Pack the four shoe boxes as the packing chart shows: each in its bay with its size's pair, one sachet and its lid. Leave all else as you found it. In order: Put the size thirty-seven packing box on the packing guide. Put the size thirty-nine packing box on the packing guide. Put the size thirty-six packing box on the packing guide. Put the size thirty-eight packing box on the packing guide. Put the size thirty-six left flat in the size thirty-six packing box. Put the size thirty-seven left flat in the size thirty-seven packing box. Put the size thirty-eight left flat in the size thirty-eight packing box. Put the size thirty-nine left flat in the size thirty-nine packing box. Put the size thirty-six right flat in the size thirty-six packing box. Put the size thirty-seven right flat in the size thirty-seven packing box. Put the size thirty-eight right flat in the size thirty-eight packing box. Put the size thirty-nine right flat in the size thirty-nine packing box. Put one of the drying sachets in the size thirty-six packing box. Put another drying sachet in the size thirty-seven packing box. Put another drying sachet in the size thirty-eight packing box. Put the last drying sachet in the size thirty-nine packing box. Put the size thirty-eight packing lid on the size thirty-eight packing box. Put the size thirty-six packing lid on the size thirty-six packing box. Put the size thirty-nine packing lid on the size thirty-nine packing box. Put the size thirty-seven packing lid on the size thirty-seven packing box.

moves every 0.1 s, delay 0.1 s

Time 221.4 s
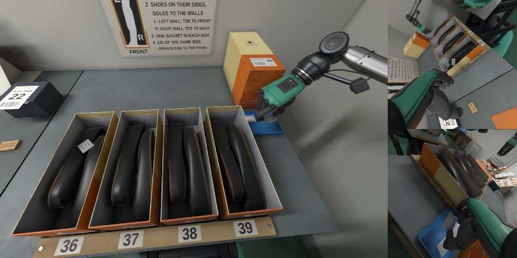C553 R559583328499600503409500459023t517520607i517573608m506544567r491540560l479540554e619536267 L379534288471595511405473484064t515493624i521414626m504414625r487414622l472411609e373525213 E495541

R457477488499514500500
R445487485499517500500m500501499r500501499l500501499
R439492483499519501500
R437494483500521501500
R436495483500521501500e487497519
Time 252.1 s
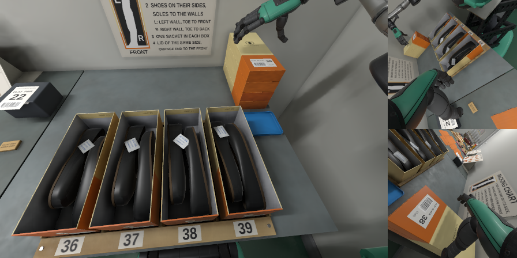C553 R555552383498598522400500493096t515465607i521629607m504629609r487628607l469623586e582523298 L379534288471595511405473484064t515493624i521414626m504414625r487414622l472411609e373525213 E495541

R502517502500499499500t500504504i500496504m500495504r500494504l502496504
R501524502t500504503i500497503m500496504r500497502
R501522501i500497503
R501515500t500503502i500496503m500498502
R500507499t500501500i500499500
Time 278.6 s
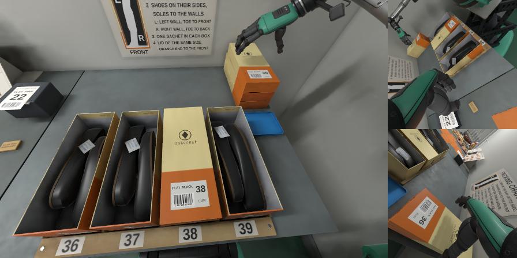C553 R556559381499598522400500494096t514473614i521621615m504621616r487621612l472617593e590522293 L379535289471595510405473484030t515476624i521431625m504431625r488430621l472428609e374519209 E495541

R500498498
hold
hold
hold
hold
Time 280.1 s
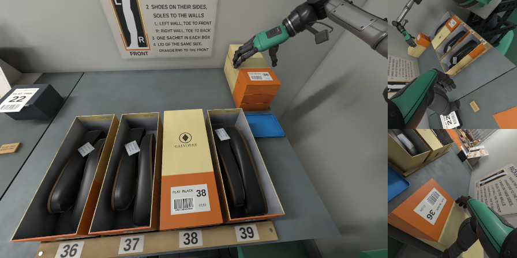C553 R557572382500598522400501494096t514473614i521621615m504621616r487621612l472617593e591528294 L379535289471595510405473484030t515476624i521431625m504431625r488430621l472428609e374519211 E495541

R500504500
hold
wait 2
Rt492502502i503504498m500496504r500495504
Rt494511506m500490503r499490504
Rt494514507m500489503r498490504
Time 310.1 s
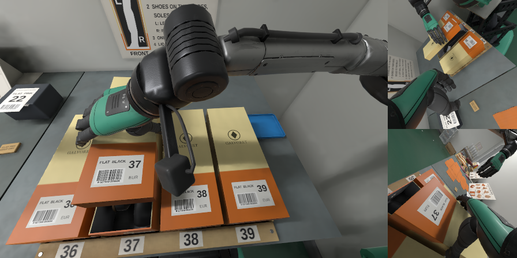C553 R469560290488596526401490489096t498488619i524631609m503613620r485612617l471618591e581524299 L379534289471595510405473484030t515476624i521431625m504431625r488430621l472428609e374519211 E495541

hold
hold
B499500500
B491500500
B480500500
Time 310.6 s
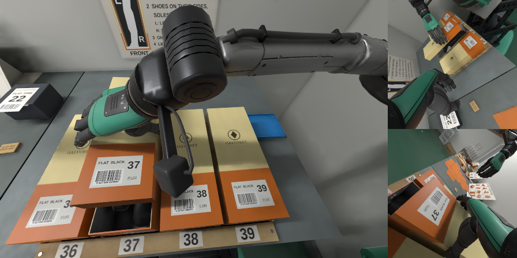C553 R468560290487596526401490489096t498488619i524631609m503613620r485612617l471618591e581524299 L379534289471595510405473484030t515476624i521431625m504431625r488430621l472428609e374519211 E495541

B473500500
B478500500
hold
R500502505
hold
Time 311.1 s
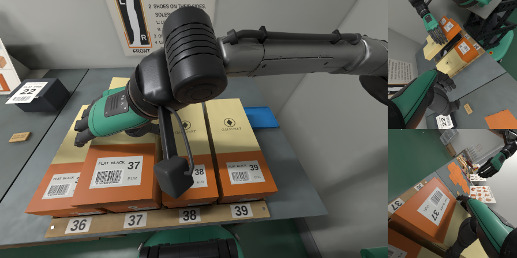C553 R468560290487596527401490489096t498488619i524631609m503613620r485612617l471618591e581524300 L379534289471595511405473484030t515476624i521431625m504431625r488430621l472428609e374519212 E495541

hold
hold
hold
hold
hold
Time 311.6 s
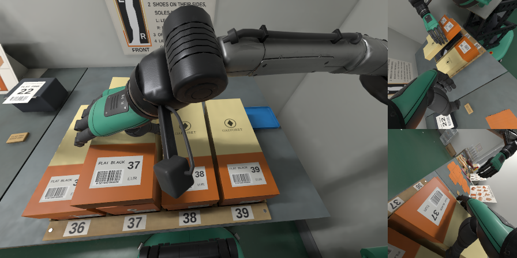C553 R468560290487596526401490489096t498488619i524631609m503613620r485612617l471618591e581524299 L379534289471595511405473484030t515476624i521431625m504431625r488430621l472428609e374519211 E495541

hold
hold
R499508497501501501500
R498516496
R498519497501501501500
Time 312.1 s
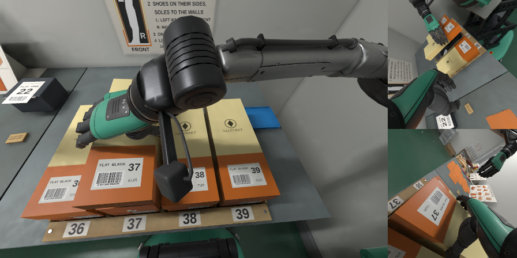C553 R468563289487596527401489489096t498488619i524631609m503613620r485612617l471618591e581525299 L379534289471595510405473484030t515476624i521431625m504431625r488430621l472428609e374519211 E495541

R498517499
R499513499
R499509500
R498505501
R496503502500500499500
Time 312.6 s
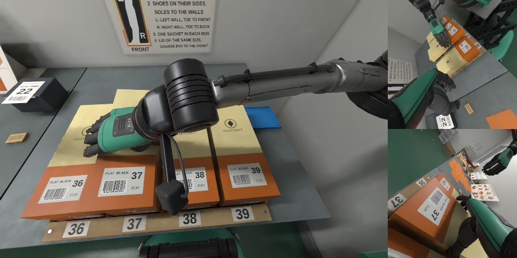C553 R467570289486595527401489490096t498488619i524631609m503613620r485612617l471618591e580529299 L379534289471595510405473484030t515476624i521431625m504431625r488430621l472428609e374519211 E495541

R496503502500500495500
R496503501501500493500
R497504501500500494500
R498504501498500496500
R500505501497500498500
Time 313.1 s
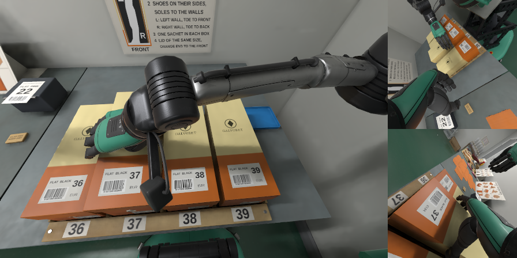C553 R466572290495596527400498490096t498488619i524631609m503612621r485612617l471618591e575528301 L379534289471595510405473484030t515476624i521431625m504431625r488430621l472428609e374519211 E495541

R501505501497500499500
R501505501
R500504500499500500500
R500502499499500500500
hold
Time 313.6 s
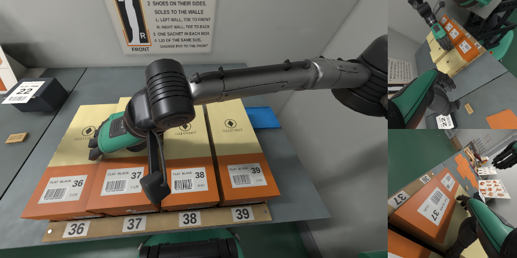C553 R466575290497597523400499491096t498488619i524631609m503612620r485612617l471618591e574529301 L379534289471595510405473484030t515476624i521431625m504431625r488430621l472428609e374519211 E495541

hold
Rt499514503m501492501r500492502
Rt500504501m500497500r500497501
Rt500499500m500501500r500501500
Rt499499499i500502498m500501499r500501499l500501499
Rt498499499m500502498r500502498l499502498
Rt501498499i500503497m500502498r500502498l499503497
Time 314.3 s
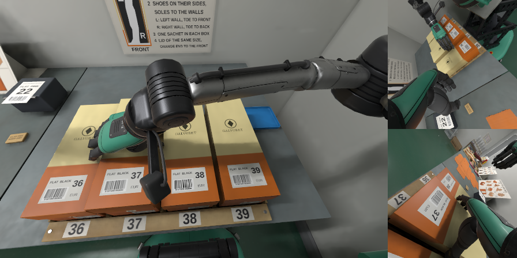C553 R466575290497597523400499490096t499485618i524631609m502614620r485614616l471618591e574529301 L379534289471595510405473484030t515476624i521431625m504431625r488430621l472428609e374519211 E495541

Rt499499499i500501499l500501499
Ri500499500r500502499l501499501
Rt504496499i499495504m500504498r501503499l501497503
Rt511493499i498492506m501504498r502504499
Rt513491498i497492505m501504498r502504499
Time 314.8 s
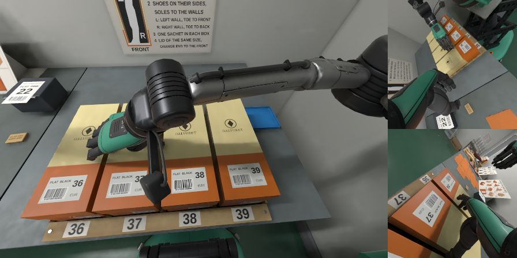C553 R466575290497597523400499491096t498483616i524631608m502617618r485617614l471619590e574529301 L379534289471595510405473484030t515476624i521431625m504431625r488430621l472428609e374519211 E495541

R500495500t511493498i498493504r502503499
R501489501t507495498r501502499
R506480504m501501500e506488498
R512473509t502499500i499499501e514486496
R525472520e528488490
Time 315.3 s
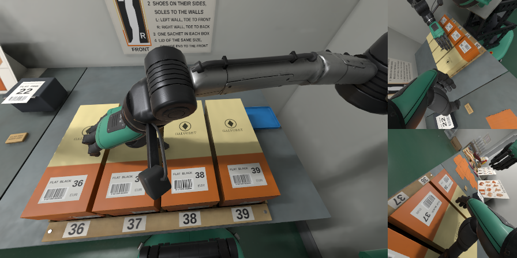C553 R467570291497597523400499491096t513474614i522622614m503621616r487621612l471618591e575526300 L379534289471595510405473484030t515476624i521431625m504431625r488430621l472428609e374519211 E495541

R538476530i500499501e540494484
R547479537t501500500i500499500
R552483540
R553484542
R553484543
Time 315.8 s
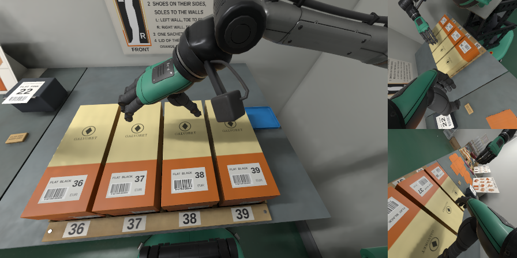C553 R487558307496597523400498490096t515473614i521621615m504621616r487622612l471618591e595524292 L379534289472595510405473484030t515476624i521431625m504431625r488430621l472428609e374519211 E495541

R551485541
R547486538
R537489529e510498490
R524493519e506496494
R512497510
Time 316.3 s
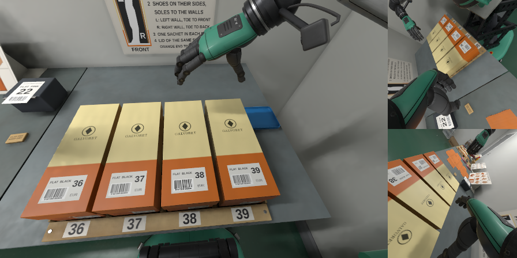C553 R512550327496597523400498490096t515473614i521621614m504621616r487622612l471618591e607526282 L379534289471595510405473484030t515476624i521431625m504431625r488430621l472428609e374519211 E495541

R504499503
hold
hold
hold
hold
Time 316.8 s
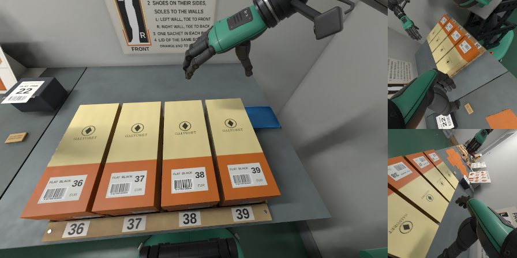C553 R515549330497597523400499491096t515473614i521621614m504621616r487622612l471618591e608525281 L379534289471595510405473484030t515476624i521431625m504431625r488430621l472428609e374519211 E495541

hold
hold
hold
hold
hold
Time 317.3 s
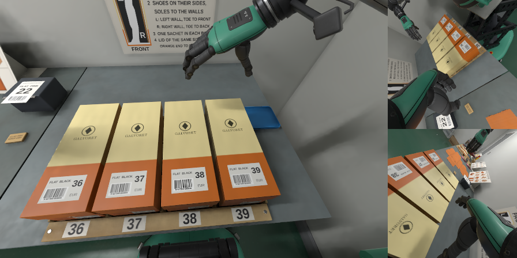C553 R515549330497597523400499491096t515473614i521621614m504621616r487622612l471618591e608525281 L379534289471595510405473484030t515476624i521431625m504431625r488430621l472428609e374519211 E495541

done
